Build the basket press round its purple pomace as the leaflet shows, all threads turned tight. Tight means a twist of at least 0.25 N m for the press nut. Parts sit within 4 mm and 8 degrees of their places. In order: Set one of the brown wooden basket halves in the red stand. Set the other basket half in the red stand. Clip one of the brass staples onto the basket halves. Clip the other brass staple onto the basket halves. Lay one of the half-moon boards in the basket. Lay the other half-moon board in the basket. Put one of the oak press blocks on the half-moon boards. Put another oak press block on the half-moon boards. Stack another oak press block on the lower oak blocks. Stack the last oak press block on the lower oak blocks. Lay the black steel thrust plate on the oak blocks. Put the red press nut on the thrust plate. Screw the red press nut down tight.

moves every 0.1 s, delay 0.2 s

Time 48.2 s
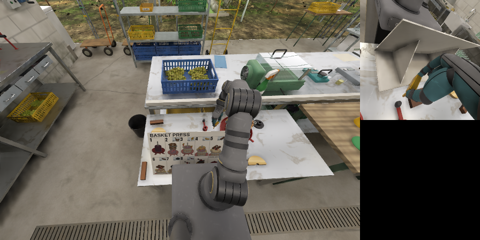C555 R561652351513598485423501437019t514517604i513561605m505538553e551570313

R555461498500540500500
R558464498500540500500
R560468500500540500500
R561473501500540500500
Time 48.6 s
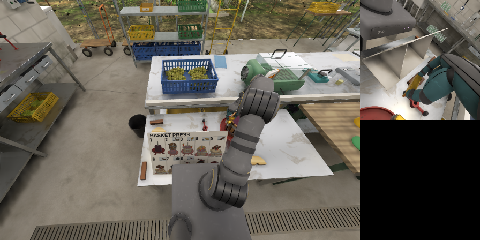C555 R579637350505598481402501480019t514517604i513561605m505538553e559566308

R559481504500540500500
R555488506500540500500
R548497509500540500500
R543504511500540500500
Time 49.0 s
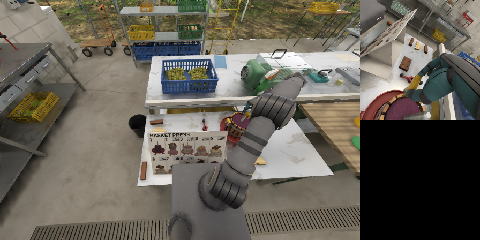C555 R600628351495598481404501529019t514517604i513561605m505538553e569568305

R537511514500540500500
R533516516500540500500
R530521518501540500500
R528526518501540500500
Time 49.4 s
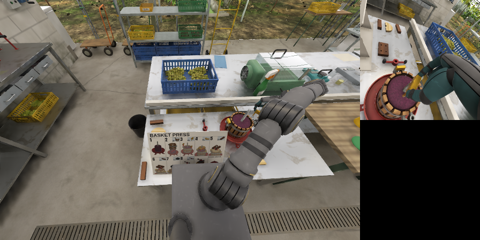C555 R614630355486598485429500570019t514517604i513561605m505538553e577573303

R526531518501539500500e498503504
R523536517500536499500
R517540514500528499500
R511539510500519499500
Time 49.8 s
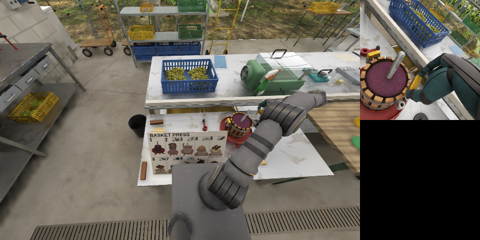C555 R624639361480598494469500595019t514517604i513561605m505538553e579574303

R505528505500510499500
hold
hold
hold
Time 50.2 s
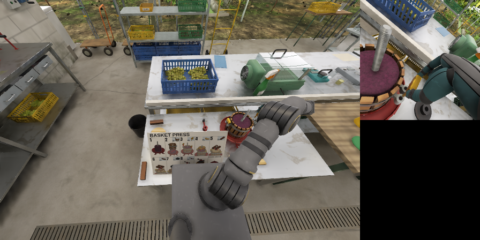C555 R628650364480598498491500600019t514517604i513561605m505538553e579577305

hold
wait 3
R499500501t503539482
hold
hold
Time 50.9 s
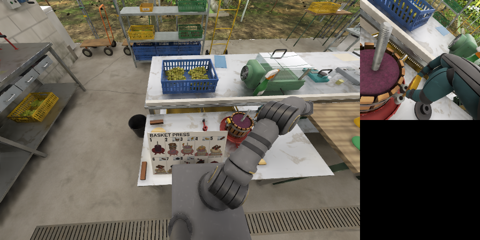C555 R628651364480598498491500600019t514517604i513561605m505538553e579577305

R500509500500499500500
R500517500500498501500
R500522501500497501500
R500521501
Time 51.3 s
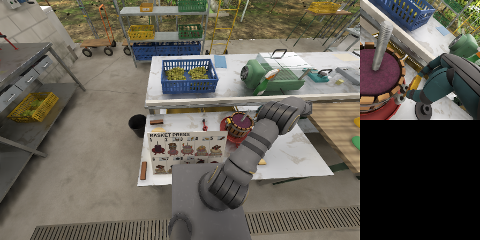C555 R628652365480598498490500600019t513517604i513561605m505538553e579577306

R500518500
R500515500
R500509500
hold
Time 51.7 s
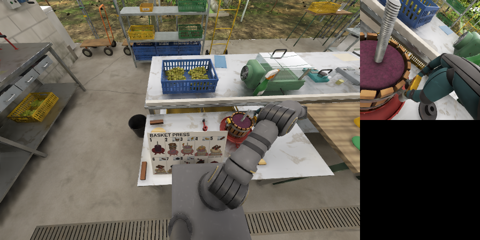C555 R628660365480598498488500599019t513517604i513561605m505538553e581581307

R500500500
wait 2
Rt502522494i503479494
Rt500501500i500499500
Rt500499500i500501500
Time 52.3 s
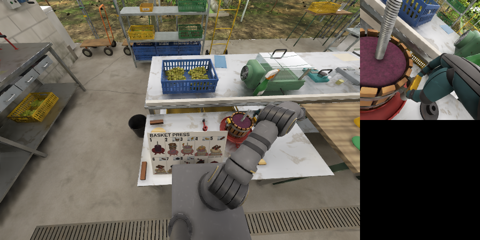C555 R628661365479598498488500599019t513517604i513561605m505538553e582582307

Rt500499500i500501500
Rt500499500i500501500
Rt500498500i500502500
Rt500491499i500508500m500499503
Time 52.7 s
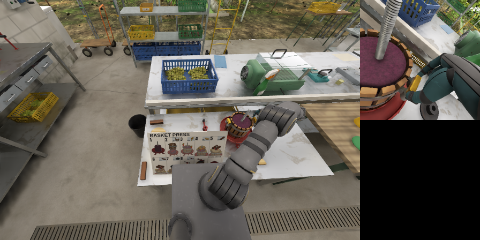C555 R628661365480598498488500599023t513515605i513563605m505538553e582582307

Rt500492500i500509500m500499506
Rt500495500i500505500m500499506
Rt501500500i500500499m500500505
Rt500502500i500498500m500500504
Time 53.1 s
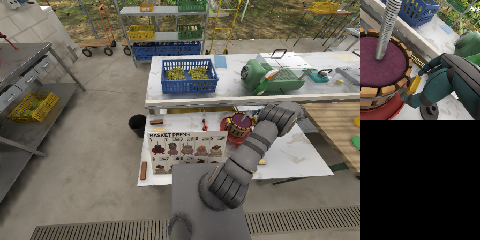C555 R628661365480598498488500599034t512508604i512571606m505536557e582582307

hold
hold
R500490500
R500480498
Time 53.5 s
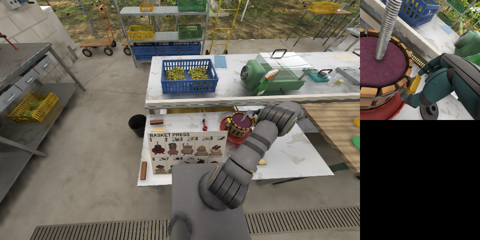C555 R628661365480598498488500599032t513509604i512570605m505536562e582582307

R499476487
R499481473500500501500
R501491454499501502500
R502502439499502503500e499480482
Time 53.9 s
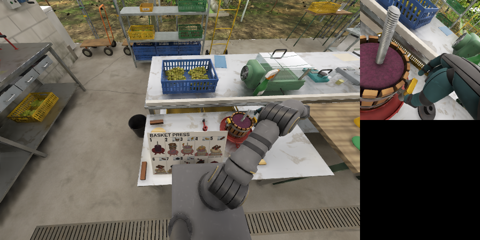C555 R628656362480598498488500599031t513509604i512570605m505536562e581579306

R504518431499505503500
R504532431500507503500
R506543433500507503500
R507549437499506503500
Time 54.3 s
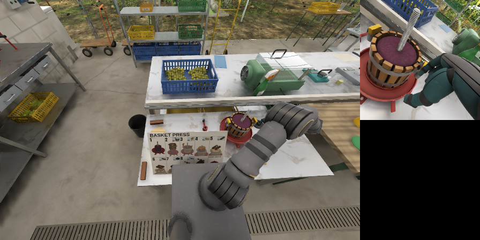C555 R629658342477597498492500600031t513509604i512570605m505536562e580572300

R507552441
R507554446499501502500
R505550457
R503542470
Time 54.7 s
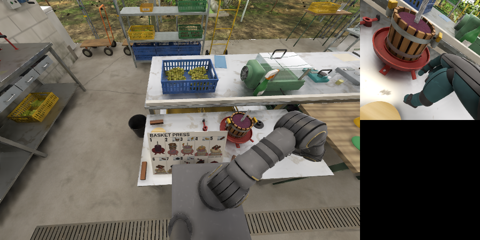C555 R631675320474596500498500600031t513509604i512570605m505536562e588576294

R502526485
R500512494500500500500
R500503499e500504503
hold
